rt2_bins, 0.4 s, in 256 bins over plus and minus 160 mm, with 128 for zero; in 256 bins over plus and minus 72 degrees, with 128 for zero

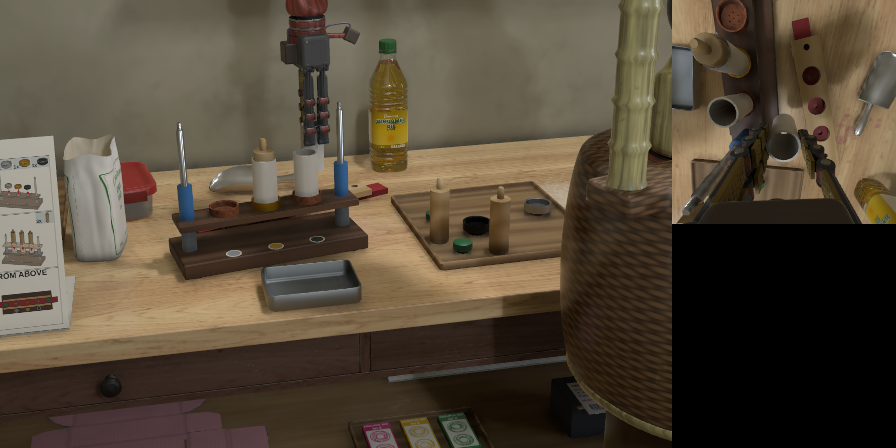R 710 259 188, -1 0 -100, 99 -13 -1, 40. Camera -885 1020 742, 82 -42 -39, -46 -89 -3

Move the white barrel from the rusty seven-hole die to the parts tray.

0 113 56 103 128 128 128 197
